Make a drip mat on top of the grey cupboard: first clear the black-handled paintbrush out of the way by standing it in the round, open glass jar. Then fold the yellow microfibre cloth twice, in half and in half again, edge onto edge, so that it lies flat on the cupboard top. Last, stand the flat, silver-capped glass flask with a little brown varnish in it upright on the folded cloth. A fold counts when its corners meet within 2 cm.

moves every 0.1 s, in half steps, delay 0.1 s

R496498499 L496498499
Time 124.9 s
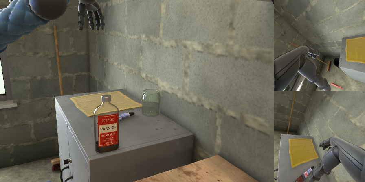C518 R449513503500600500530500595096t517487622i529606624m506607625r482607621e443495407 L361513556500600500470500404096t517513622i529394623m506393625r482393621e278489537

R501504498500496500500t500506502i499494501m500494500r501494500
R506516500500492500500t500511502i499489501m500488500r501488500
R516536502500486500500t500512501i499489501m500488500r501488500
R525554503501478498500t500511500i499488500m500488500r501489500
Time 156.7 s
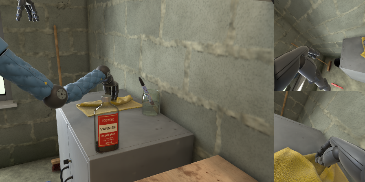C518 R464611559504599515525484595000t517540624i524552625m506551625r487551621e422577461 L361506556500600500470500405096t517513622i529394623m506393625r482393621e276477534

R517496495500516500500t503523490i499484494m500492497r500496500
R526496492500524500500t504528486i498481491m500491495
R533496491500530500500
R539494491501534498500
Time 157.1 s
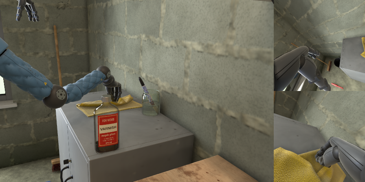C518 R468611559506599514536484592000t516543622i524550625m506549624r487549621e422577462 L361506556500600500470500404096t517513622i529394623m506393625r482393621e276477534

R541494492501536498500m500492496
R544496490500536500500
R544496490500536500500
R542496490501536498500
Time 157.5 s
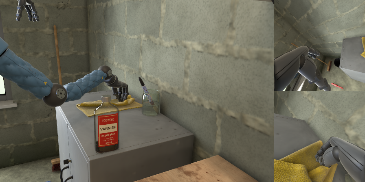C518 R479611557510599512561485578000t515544622i524550625m506549624r487547621e421576465 L361506556500600500470500404096t517513622i529394623m506393625r482393621e276477534

R542496490501536498500
R542496490500536500500
R544496490498538499500
R544496490499538497500
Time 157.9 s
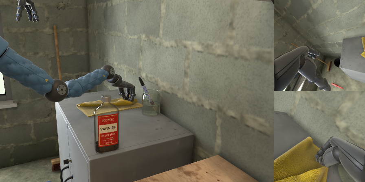C518 R489611555512599509580484558000t515544622i524550625m506549624r487547621e420573470 L361506556500600500470500404096t517513622i529394623m506393625r482393621e276477534

R542494490501536498500
R542496490500536500500
R538488490500532500500
R528470493501522498500
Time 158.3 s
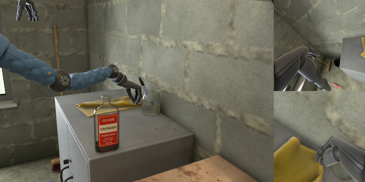C518 R499611553514599505593485534000t515544622i524550625m506549624r487547621e421565478 L361506556500600500470500405096t517513622i529394623m506393625r482393621e276477534

R519466494501512498500
R508478495
hold
Rt504520491i499487494m500495497r500504500
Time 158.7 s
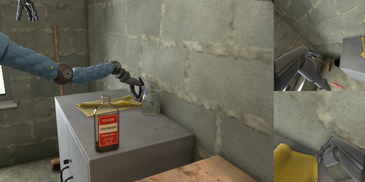C518 R503607552515599504595484526000t515544622i524550625m506549624r487547621e423559481 L361506556500600500470500404096t517513622i529394623m506393625r482393621e276477534

Rt503513494i499492496m500498498
Rt502506497i500496498m500500499
Rt501500499i500499499m500501500
R494486498498498499500t500498500i500499500m500501501
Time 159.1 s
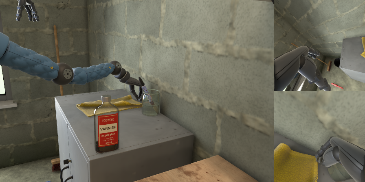C518 R503607552515599504595484526000t516543622i524552625m506550624r487551621e423559481 L361506556500600500470500404096t517513622i529394623m506393625r482393621e276477534

R490470498497490501500i500499500
R485466501497480501500
R476480502497470503500
R469492504495466502500m500500499
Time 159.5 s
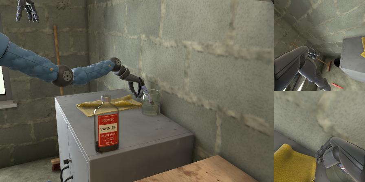C518 R501602553514599504592485537000t516541622i524552625m506551625r487551621e423561480 L361506556500600500470500404096t517513622i529394623m506393625r482393621e276477534

R466496505495464502500
R466496507494464504500m500499499
R468496507494464504500m500499500
R468496507494464504500t501501500i500498499
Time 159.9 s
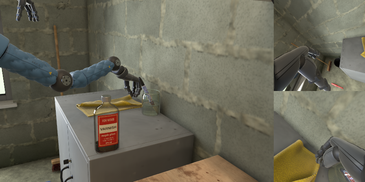C518 R494602555511599503579490561000t516541622i524552625m506551624r487551621e424565476 L361506556500600500470500405096t517513622i529394623m506393625r482393621e276477534

R466496505494464504500
R466494505494464504500t501502500
R468496505494464504500
R468496507495464502500
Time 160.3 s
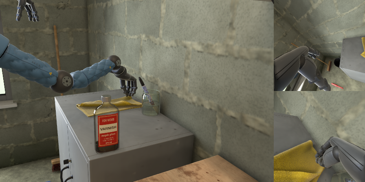C518 R489602556508600501562494578000t516540622i524552625m506551625r487551621e425566474 L361506556500600500470500405096t517513622i529394623m506393625r482393621e276477534

R466496507495464502500
R466494507494464504500m500499499
R466494505494464504500
R468496505496464505500
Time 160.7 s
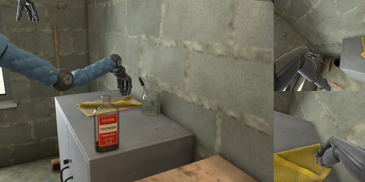C518 R481602558505600498536500593000t516541623i524552625m506551624r487551621e426564475 L361506556500600500470500405096t517513622i529394623m506393625r482393621e276477534

R466498505494466504500m500499500
R466494507494466504500
R466496507494464504500
R468496507495464502500
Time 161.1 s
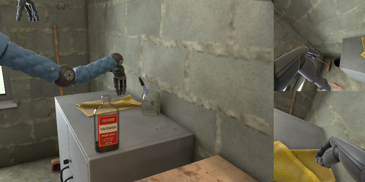C518 R474602560503600495510505599000t516541623i524552625m506551625r487551621e426560477 L361506556500600500470500404096t517513622i529394623m506393625r482393621e276477534

R468496505495468502500
R473494503497474503500
R480496501497482503500i500498499
R487496500497490501500
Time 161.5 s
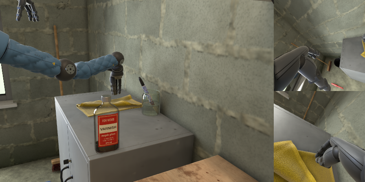C518 R469602561502600492487508599000t516541623i524552625m506551625r487551621e427555481 L361506556500600500470500404096t517513622i529394623m506393625r482393621e276477534

R490496498500494500500
R492496497500496500500
R494496498
hold
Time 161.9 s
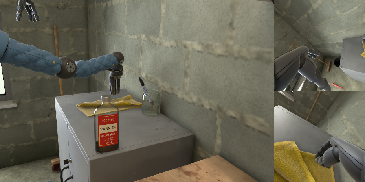C518 R468602561502600491482509598000t516541623i524552625m506551625r487551621e426553483 L361506556500600500470500404096t517513622i529394623m506393625r482393621e276477534

hold
Rt501503500i500497499
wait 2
R496496494
hold
Rt501502499
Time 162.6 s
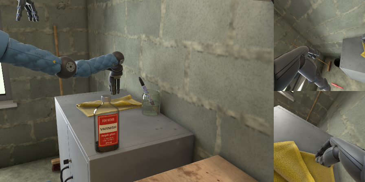C518 R468602561502600491483509598000t516541623i524552625m506551625r487551621e426553483 L361506556500600500470500404096t517513622i529394623m506393625r482393621e276477534

hold
Ri500497499
R497498497
R495514496
R494532498
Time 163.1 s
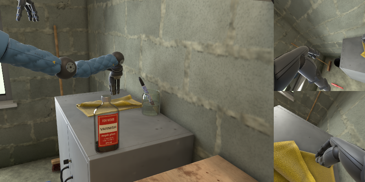C518 R468603561502600491483509598000t516541623i524552625m506551625r487551621e426553482 L361506556500600500470500405096t517513622i529394623m506393625r482393621e276477534

R492538497t500502499
R493532495
R494520481500504500500
R492504463500510500500
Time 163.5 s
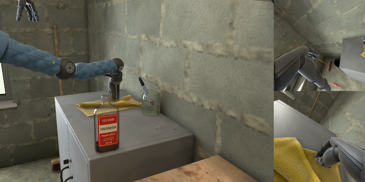C518 R467611561502600491483509598000t516541623i524552625m506551625r487551621e426554483 L361506556500600500470500405096t517513622i529394623m506393625r482393621e276477534

R492496446500516500500
R492496435502520501500
R490496433502520501500t501505499i499494499m500496499r500496500
R492496433500520500500t503517494i499487496m500493497
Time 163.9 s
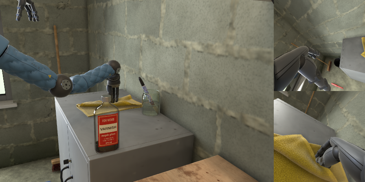C518 R466611549501600492495508600000t516541623i524552625m506551625r487551621e425569470 L361506556500600500470500405096t517513622i529394623m506393625r482393621e276477534

R492496435499522502500t505527487i498481492m500490495
R492498435499522502500t505528486i498481491
R492498435498520499500
R492496435498520499500
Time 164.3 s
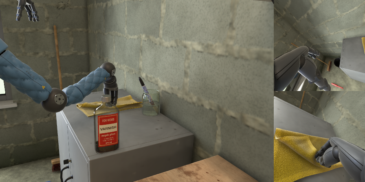C518 R465611535499600492511508599000t515544622i524549625m506550625r487547621e423579455 L361506556500600500470500405096t517513622i529394623m506393625r482393621e276477534

R493492438500518500500
R493484442500516500500e486518463
R495464460499512502500e496506482
R495446479
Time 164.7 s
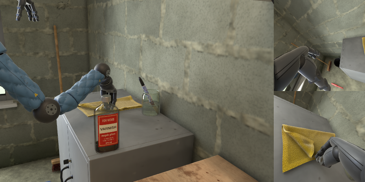C518 R464610523499600492523508597000t515544622i524549625m506550625r487547621e420584444 L361506556500600500470500405096t517513622i529394623m506393625r482393621e276477534

R497446490
R498456495
R497474497
Rt504518493i499489495m500495497r500504500
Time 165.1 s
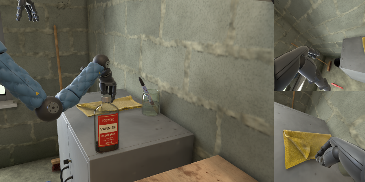C518 R463599520497600492525509596000t515544622i524549625m506550625r487547621e422583443 L361506556500600500470500404096t517513622i529394623m506393625r482393621e276477534

Rt503511496i499494497m500498498
Rt502505498i500497498m500499499
Rt501499500i500500499m500501500
Rt500498500i500499500
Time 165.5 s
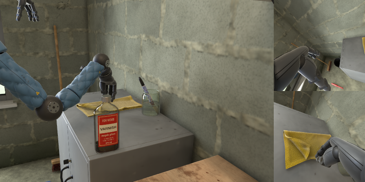C518 R463599520497600492525509596000t515543622i524552625m506551625r487551621e423582444 L361506556500600500470500405096t517513622i529394623m506393625r482393621e277477534

R498496499i500499500
R497496501
R497496501
hold
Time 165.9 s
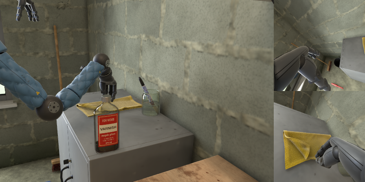C518 R463599521497600492525509596000t515541622i524552625m506552625r487551621e423582444 L361506556500600500470500405096t517513622i529394623m506393625r482393621e276477534

hold
R491500497501504498500m500499499
R481502495503512497500t501501499
R468506495506518496500
R458508493506524496500m500499500
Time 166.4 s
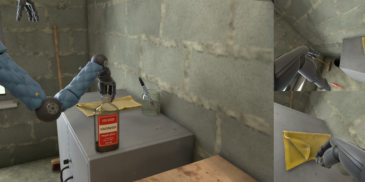C518 R462599521498600493529507595000t515541622i524552625m506551624r487551621e421584443 L361506556500600500470500404096t517513622i529394623m506393625r482393621e276477534

R454508492506528496500
R452510491508530496500
R452512491508530496500i500498499
R454512492508528496500
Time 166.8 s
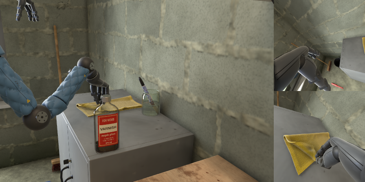C518 R453602519500600498548502588000t516541622i524552625m506551625r487551621e411591439 L361506556500600500470500404096t517513622i529394623m506393625r482393621e276477534

R462516493506522496500
R474522495503516497500
R484530498
R492534499500504500500
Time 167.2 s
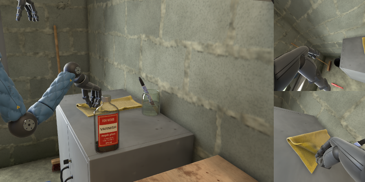C518 R445606518503600502562496578000t516541622i524551625m506551625r487551621e401596436 L361506556500600500470500405096t517513622i529394623m506393625r482393621e277477534

R497534497
R497526497t501502500
R490512492
R479502486t501507499i499494499m500496499r500496500
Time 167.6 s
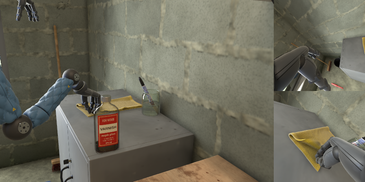C518 R444613518503600502564497577000t516541622i524551625m506551625r487551621e397597434 L361506556500600500470500405096t517513622i529394623m506393625r482393621e277477534

R474500484t503517493i499487495m500492497
R474498484t504527487i498481492m500490495
R476500485t505527487i498481491
R479500486m500491495
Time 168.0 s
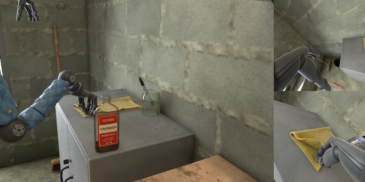C518 R440614515503600503564496577000t515544622i524550625m506549625r487548621e394598430 L361506556500600500470500405096t517513622i529394623m506393625r482393621e277477534

hold
R493498495
hold
hold
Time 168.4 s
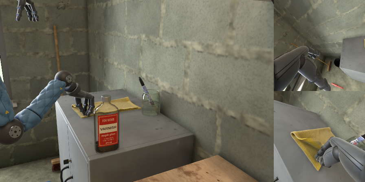C518 R438614514503600502564496577000t515545622i524550625m506549625r487547621e392598429 L361506556500600500470500404096t517513622i529394623m506393625r482393621e277477534

R498482499
R500464500
R511454504500506500500
R522458510500514500500
